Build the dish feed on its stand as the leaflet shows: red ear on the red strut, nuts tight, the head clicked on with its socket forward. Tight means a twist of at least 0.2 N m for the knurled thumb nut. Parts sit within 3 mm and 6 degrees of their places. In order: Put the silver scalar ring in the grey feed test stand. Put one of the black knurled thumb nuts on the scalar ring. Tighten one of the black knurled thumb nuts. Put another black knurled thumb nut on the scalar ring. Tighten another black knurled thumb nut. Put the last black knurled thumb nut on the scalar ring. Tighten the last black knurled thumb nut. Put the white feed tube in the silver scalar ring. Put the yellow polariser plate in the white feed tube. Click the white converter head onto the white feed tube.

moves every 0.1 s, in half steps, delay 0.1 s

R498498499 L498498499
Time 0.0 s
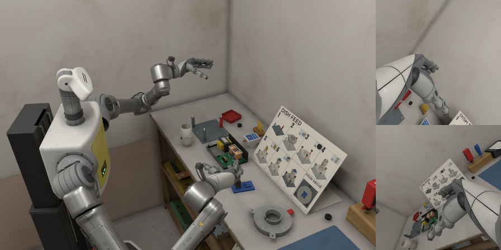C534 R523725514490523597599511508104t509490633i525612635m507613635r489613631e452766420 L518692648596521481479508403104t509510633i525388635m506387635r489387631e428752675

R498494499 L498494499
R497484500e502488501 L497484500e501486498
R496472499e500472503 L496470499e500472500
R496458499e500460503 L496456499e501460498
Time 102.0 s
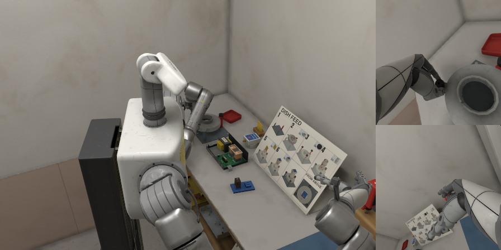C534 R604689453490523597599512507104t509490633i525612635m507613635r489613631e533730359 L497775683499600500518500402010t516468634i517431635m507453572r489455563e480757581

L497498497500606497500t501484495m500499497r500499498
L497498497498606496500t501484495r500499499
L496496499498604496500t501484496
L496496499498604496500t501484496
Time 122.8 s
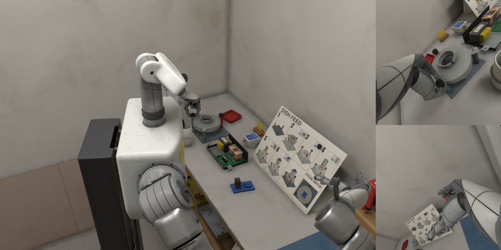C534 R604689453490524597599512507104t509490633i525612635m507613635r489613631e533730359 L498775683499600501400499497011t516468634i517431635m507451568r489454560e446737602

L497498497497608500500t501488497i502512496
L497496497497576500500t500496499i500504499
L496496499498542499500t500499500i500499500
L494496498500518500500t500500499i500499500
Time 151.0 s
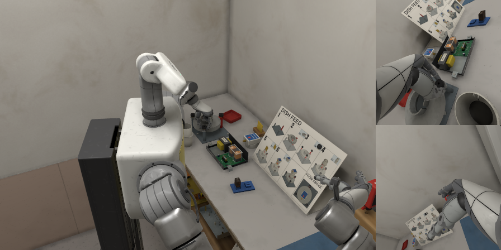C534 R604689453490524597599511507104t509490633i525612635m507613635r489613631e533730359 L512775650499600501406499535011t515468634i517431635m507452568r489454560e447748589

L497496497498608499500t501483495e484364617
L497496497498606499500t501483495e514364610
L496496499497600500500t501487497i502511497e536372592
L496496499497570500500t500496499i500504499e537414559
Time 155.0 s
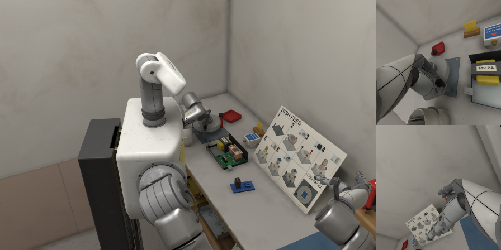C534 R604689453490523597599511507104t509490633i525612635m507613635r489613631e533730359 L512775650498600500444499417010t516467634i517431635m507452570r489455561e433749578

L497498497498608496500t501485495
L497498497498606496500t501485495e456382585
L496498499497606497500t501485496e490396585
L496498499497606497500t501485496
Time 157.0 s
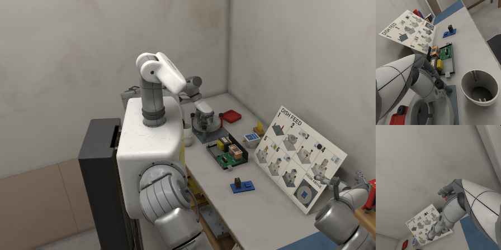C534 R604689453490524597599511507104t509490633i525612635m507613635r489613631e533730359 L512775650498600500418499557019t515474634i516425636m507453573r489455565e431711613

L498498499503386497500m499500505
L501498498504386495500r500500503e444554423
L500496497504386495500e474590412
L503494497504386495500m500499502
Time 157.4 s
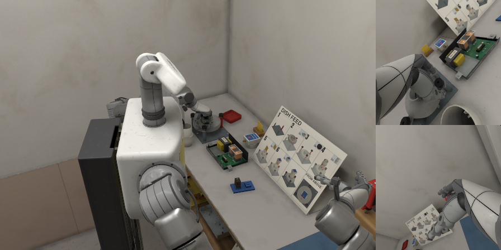C534 R604689453490524597599512507104t509490633i525612635m507613635r489613631e533730359 L512775650498600499402498481019t515474634i516424636m506453579r489457570e417717600

L503496497503386497500r500500501
L501496498503384500500m500500501e582626420
L501498498503384500500
L501498498504386501500i500502500
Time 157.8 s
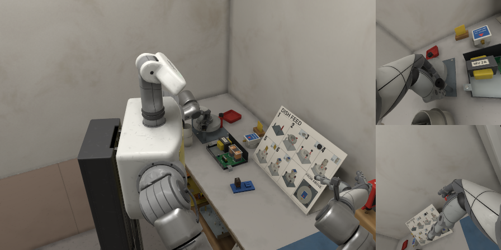C534 R604689453490524597599512507104t509490633i525612635m507613635r489613631e533730359 L512775650500600499438499422020t515474634i516424636m506453580r489457571e424741583

L501498498503386503500t501496501i500506500
L500498500500384503500e644556486
L500498500500384503500t501496500i500506500
L500496500502394504500t501495500i500506500
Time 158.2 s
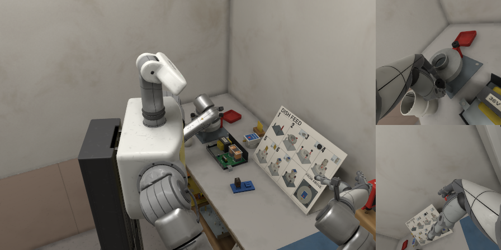C534 R604689453490524597599512507104t509490633i525612635m507613635r489613631e533730359 L512775650502600499524499403014t515471635i517429636m506453580r489457571e450757575

L500496497502436504500t501495500i500504500
L500498497500482503500t500496499i500505498
L497498497500512503500t501491497i502513496m500500498r500499498
L496498499502528501500t501485495i503519494m500500496r500500497e462496505
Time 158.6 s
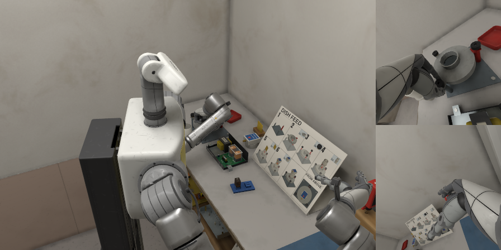C534 R605689453490524597599512507104t509490633i525612635m507613635r489613631e533730359 L512775651501600500557500418011t515469635i516429636m506453580r489457571e468760575

L498498499500558500500t501484495i503520494r500500497
L498498499500588500500t501483495m500500497r500500497
L497496497500604500500t501483495m500500497r500500497e372462508
L497496497500606497500t501483495m500500497r500500497
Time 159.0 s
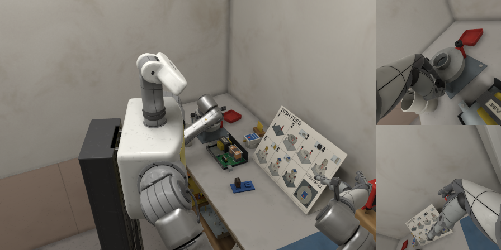C534 R604689453490523597599512507104t509490633i525612635m507613635r489613631e533730359 L512775651499600500513500401010t515468634i516431636m507453576r489456568e454758575

L497498497498606496500t501483495m500500497r500499497
L497496497498608496500t501484496m500500497r500499497
L497496497500608497500t501484496m500500497r500499497
L497496497498606496500t501484496m500500497r500499497
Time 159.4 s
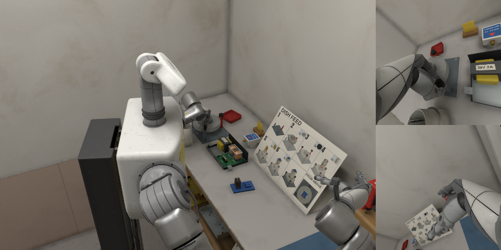C534 R604689453490523597599512507104t509490633i525612635m507613635r489613631e533730359 L512775651498600500450499414010t515468634i516431636m507453573r489456564e429746581

L497496497498606496500t501484495m500500497
L497498497498606496500t500484495m500499497r500499498
L496498499498606496500t500484495r500499499e497386586
L496496499497606497500t500484495m500499499
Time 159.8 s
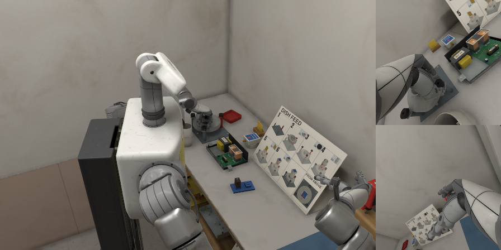C534 R604689453490523597599511507104t509490633i525612635m507613635r489613631e533730359 L512775650499600501402499481010t516468634i516431636m507452568r489454561e416721596

L497496497497606497500t500485495e555452569
L497496497498606499500t500485496
L497496497498606499500t500484495
L497496497497606500500t500484496
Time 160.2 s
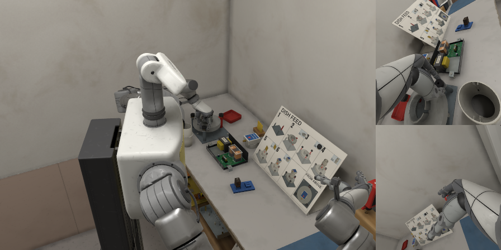C534 R604689453490524597599512507104t509490633i525612635m507613635r489613631e533730359 L512775650500600501410500544011t516468634i516431636m507452568r489454560e424709610

L498496499499606502500t500484495
L498496499499600502500t500488497i502515496
L498496499499572502500t500496499i501505499
L497496500500540503500t500500499i500499500
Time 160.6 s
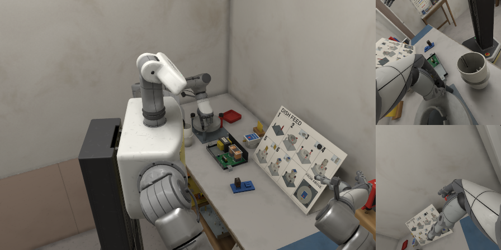C534 R604689453490524597599512507104t509490633i525612635m507613635r489613631e533730359 L512775650501600500464500593011t515469634i516431636m507452568r489454560e443706620

L497496497500518503500t500501500i500499500
L497496497502508501500
L498496499500504500500i500499500
Lt500502500i500497500
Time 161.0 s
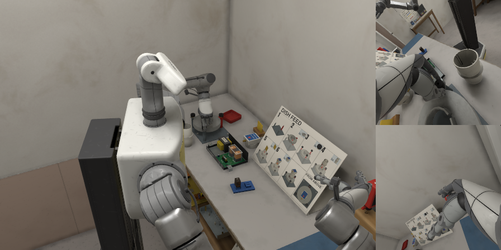C534 R604689453490524597599511507104t509490633i525612635m507613635r489613631e533730359 L512775650500600500484500599014t515471634i516429636m507452568r489454560e447705622

Lt499505500i500493499m500501503r500501503
Li500496499m500500505r500502506
Lt500502500m500500506r500503507
L500498497500480500500m500500507r500501507
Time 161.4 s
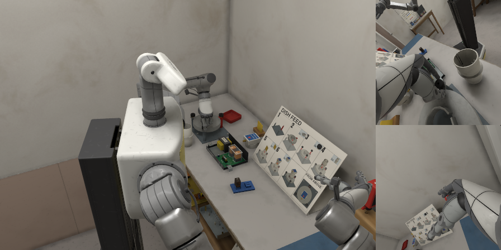C534 R604689453490524597599512507104t509490633i525612635m507613635r489613631e533730359 L512775651500600500484500599020t514474634i516424635m507452570r489455563e448705622

L500500497500438500500i500501500m500500504
L497498497500402500500r500500503
L494498498501388498500m500500502
L494496498501386498500e398510447
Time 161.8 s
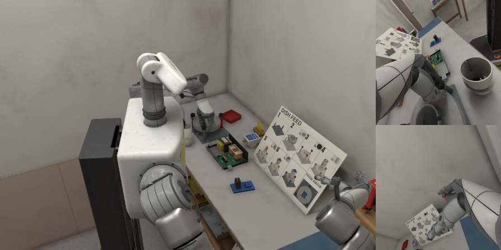C534 R604689454490524597599512507104t509490633i525612635m507613635r489613631e533730359 L512775651499600500440500580020t514474634i516424635m507452576r489456571e439707619

L497498497501386498500m500500502
L498498499501384498500m500500502
L500498497503384497500e428530433
L500496497503386497500m500500502e448566421
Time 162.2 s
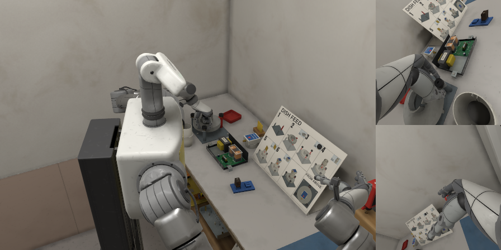C534 R604689453490524597599512507104t509490633i525612635m507613635r489613631e533730359 L512775651498600499401498512020t514474634i516424635m507453579r489457571e421708608

L501496496504388495500
L501496496504386498500e518634406
L503496497504386498500
L501498498503386500500
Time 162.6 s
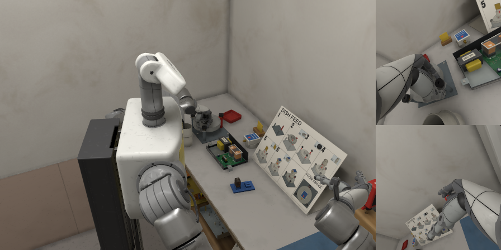C534 R604689453490524597599511507104t509490633i525612635m507613635r489613631e533730359 L512775650499600499416499445020t514474634i516424635m507453580r489457571e416726592

L501500498503386503500
L501500498503386503500t500497500i500503500
L501498498503386503500t501495500i500505500
L500498497500386503500
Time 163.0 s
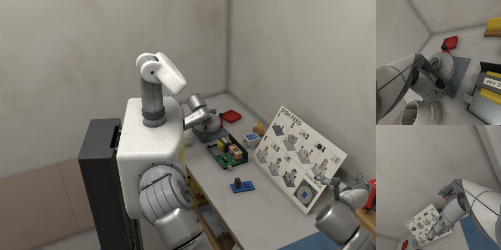C534 R604689453490524597599512507104t509490633i525612635m507613635r489613631e533730359 L512775651501600499491500400018t515473634i516425635m507453580r489457571e435750579

L498498499500384503500t501496500i500505500
L500498497502406504500t500496500i500505500e623522505
L501498498501454506500t500501500i500505500
L498498499499498504500t500498499i501504499
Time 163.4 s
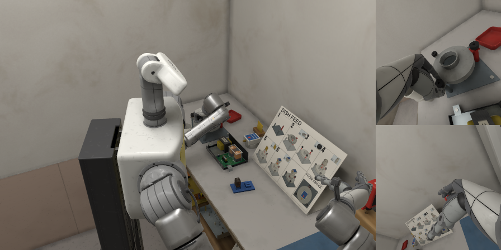C534 R605689453490524597599512507104t509490633i525612635m507613635r489613631e533730359 L512775650502600500554499416012t515469634i516429636m507453580r489457571e463759577

L497498497499520502500t501491498i502511497m500500498r500500498
L497498497500540500500t501484496i502516495m500500496r500500497
L498498499500570500500t501483495i502517494r500500497
L498498499500596500500t501483495i503518494m500500497r500500497e378466506
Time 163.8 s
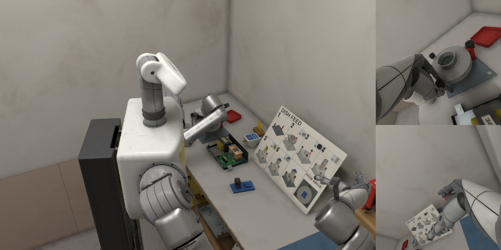C534 R604689453490524597599512507104t509490633i525612635m507613635r489613631e533730359 L512775651500600500541500409010t516468634i516431635m507452577r489457569e460758578

L497498497501606498500t501483495m500500497r500500497
L497498497500608497500t501483495m500500497r500500497
L497496497500606497500t501484495m500500497r500499497e379420530
L497496497500606497500t501484495m500500497r500499497
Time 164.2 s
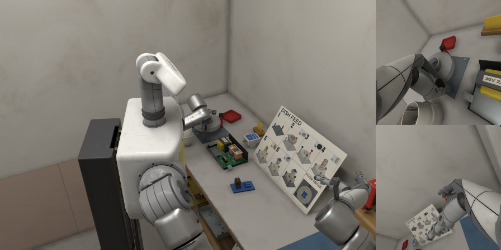C534 R604689453490523597599511507104t509490633i525612635m507613635r489613631e533730359 L512775651498600500477500403010t516468634i517431635m507452574r489457565e435749580

L497498497498606496500t501484495m500500497r500499497
L497496497498606496500t501484495m500500497
L497496497498606496500t501484496m500500497r500499498e455362583
L497498497497606497500t501485496m500499497e489366589
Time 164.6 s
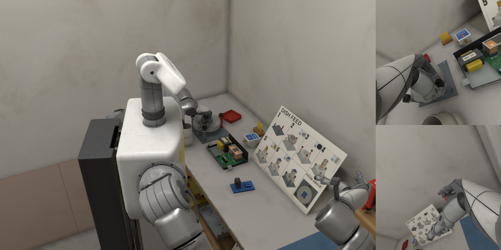C534 R604689453490523597599511507104t509490633i525612635m507613635r489613631e533730359 L512775650498600500417499444010t516467634i517431635m507452571r489455562e416727592

L496498499497606497500t501485496r500498499
L496498499498606499500t501485495e548436571
L497496497498606499500t501485495
L497496497498608499500t501485495
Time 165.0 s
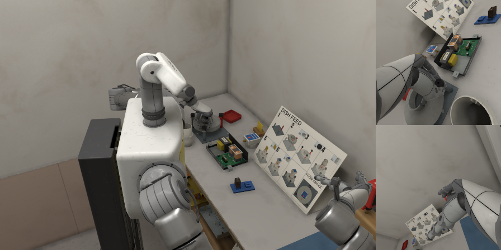C534 R604689453490523597599512507104t509490633i525612635m507613635r489613631e533730359 L512775651499600501403499525010t516467634i517430635m507451568r489453560e418705608

L498496499497608500500t501485496
L498496499497606500500t501485496
L497496497499606502500t501485496
L497496497499590502500t500491498i501510497
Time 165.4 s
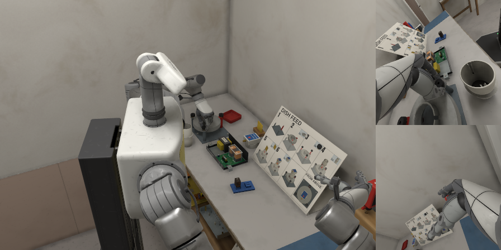C534 R604689454490524597599512507104t509490633i525612635m507613635r489613631e533730359 L512775651501600500447500585010t516468634i517431635m507451568r489453560e435704618

L498496499500558503500t500499500i500501500
L497496497500528503500t500500499i500499500
L497496497500514503500i500499500
L498498499500486500500t500500499i500499500
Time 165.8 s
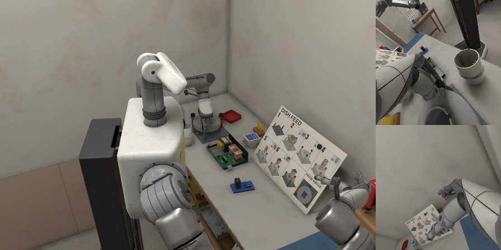C534 R604689453490524597599512507104t509490633i525612635m507613635r489613631e533730359 L512775650500600500482500598013t515470634i516430636m507451568r489453560e447703623

L498498499500440500500i500499500
L497498497500404500500t499504500i500495500e419506470
L497498497500388500500
L497496497501386498500m500500501r500501501
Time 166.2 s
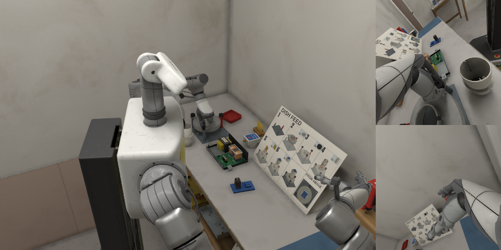C534 R604689454490524597599512507104t509490633i525612635m507613635r489613631e533730359 L512775651499600500449500586015t515471633i516427636m507451568r489453560e439704620

L497498497501384498500i500499500m500501506r500502505
L498498499501384498500t500501501r500501506
L500496497503386497500m499500506r500501506e427540432
L501494496504388495500m499500506r500501505e449588414
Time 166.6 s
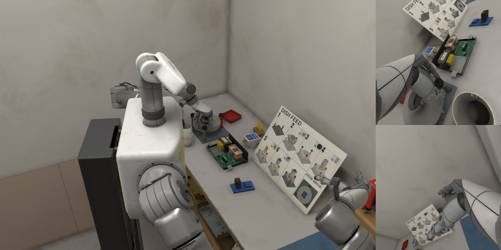C534 R604689453490523597599512507104t509490633i525612635m507613635r489613631e533730359 L511776651497600499401498512020t515474634i516424636m507452573r489455566e420704610

L501496496504386495500m500501505r500502505
L503496497505386497500m500501504e518642403
L503498497504386498500m500500502
L503498500503386500500m500500502
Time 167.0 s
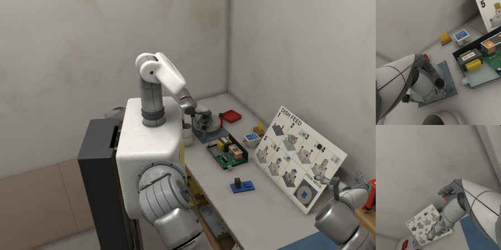C534 R604689453490524597599511507104t509490633i525612635m507613635r489613631e533730359 L511775650499600499416499446019t514474634i516424636m507453578r489457571e415725592

L503498500503384500500
L501498498503384503500t501496500i500504500
L500498497503386503500t501495500i500506500
L501496498502386504500t501495500
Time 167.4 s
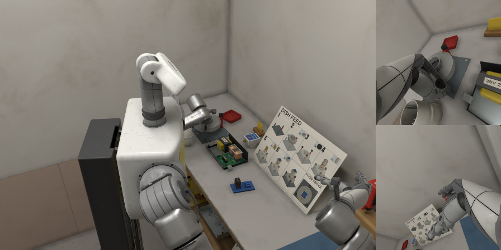C534 R604689453490524597599512507104t509490633i525612635m507613635r489613631e533730359 L512775651501600499492499400017t515472634i516426636m507453580r489457571e435749580

L500498500500384503500t501495500i500506500e650542497
L501498498500404503500t500501500i500506500
L500498497502448504500t500497499i500504499
Lt501490497i502510497m500500497r500499498
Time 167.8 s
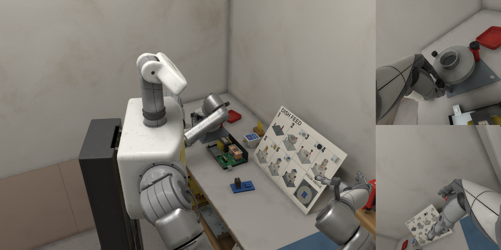C534 R605689453490524597599512507104t509490633i525612635m507613635r489613631e533730359 L512775651502600500555499416012t515470635i516430636m507453580r489457571e462758578

L497498497t502484495i503516494r500500497
Lt501484495i502517494m500500496r500500497
L498496499500506500500t500492498i500509497m500500497r500500497
L498496499500522500500t500493499i500508498m500500497r500500497
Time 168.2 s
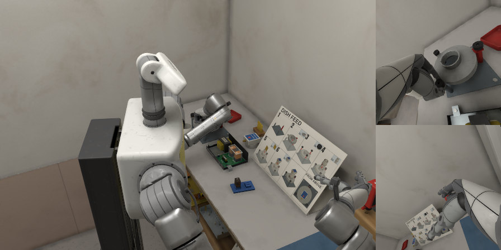C534 R604689453490524597599511507104t509490633i525612635m507613635r489613631e533730359 L512775651500600500560500420010t516468634i516431635m507453577r489457568e465759578

L498496499500546500500t500492498i501510497m500500497r500500497
L497496497500576500500t500493498i501508498m500500497r500499497e402478505
L497496497498596499500t501491498i502510497m500500497r500499497
L497496497500606497500t501489497i502512497m500500497r500499497
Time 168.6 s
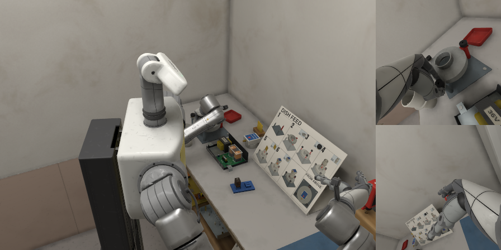C534 R604689453490523597599512507104t509490633i525612635m507613635r489613631e533730359 L512775651499600500534500406010t515469634i516431635m507453573r489456565e454757578

L497496497500606497500t501488497i502514496m500500497r500499497e371434518
L497496497500606497500t501486496i502515495m500500497
L497496497498608496500t501485496i503517495m500499498r500499498
L497496497498608496500t501485496r500499499
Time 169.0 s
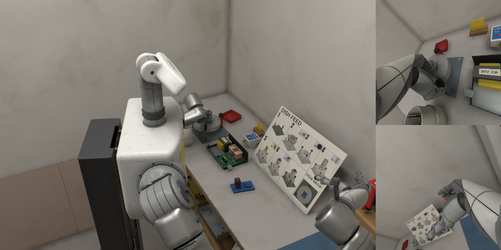C534 R604689453490523597599511507104t509490633i525612635m507613635r489613631e533730359 L512775650498600500461499408010t516468634i516431635m507453570r489455561e429744583

L497498497498606496500t501485496i503516495m500498499
L497498497498606496500t501485496
L496496499498606496500t501485496e488358591
L496498499497606497500t501486496e522390583
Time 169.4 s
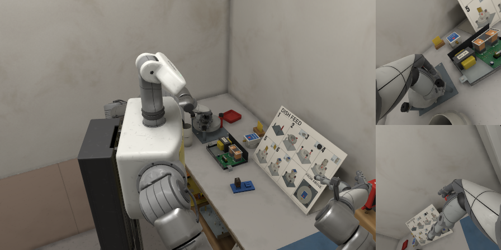C534 R604689453490523597599511507104t509490633i525612635m507613635r489613631e533730359 L512776650498600501405499469010t516467634i517430635m507451568r489454560e414718597

L496498499498606499500t501486496
L498496499498606499500t501486496
L498496499497608497500t501486496
L498496499496608499500t501486496i502518495
